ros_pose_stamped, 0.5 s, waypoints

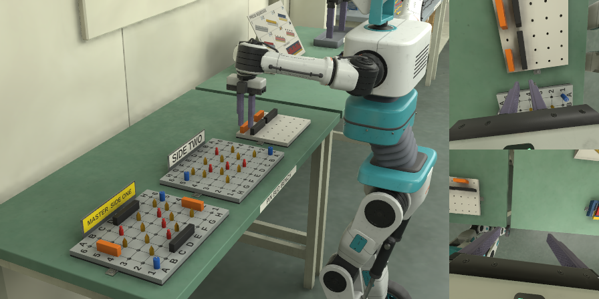R 360 -423 279, 0 0 -100, 0 -100 0, 128. L 471 128 61, 0 1 -100, -100 -6 0, 26. Base. Camera -422 1834 856, 45 -79 -42, -87 -50 -1
right_pose: {position: {x: 0.3598, y: -0.4227, z: 0.2787}, orientation: {x: 1.000, y: -0.001, z: 0.000, w: 0.000}}
right_gripper: {position: 0.1280}
left_pose: {position: {x: 0.4714, y: 0.1279, z: 0.0613}, orientation: {x: -0.726, y: 0.687, z: 0.002, w: 0.002}}
left_gripper: {position: 0.0255}
base: {forward: 0.0000, left: 0.0000, turn_left: 0.000}

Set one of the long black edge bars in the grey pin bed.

right_pose: {position: {x: 0.3597, y: -0.4228, z: 0.2786}, orientation: {x: 1.000, y: -0.001, z: 0.000, w: 0.000}}
left_pose: {position: {x: 0.4684, y: 0.0412, z: 0.0516}, orientation: {x: -0.726, y: 0.687, z: -0.001, w: 0.001}}
base: {forward: -0.0002, left: 0.0000, turn_left: 0.000}
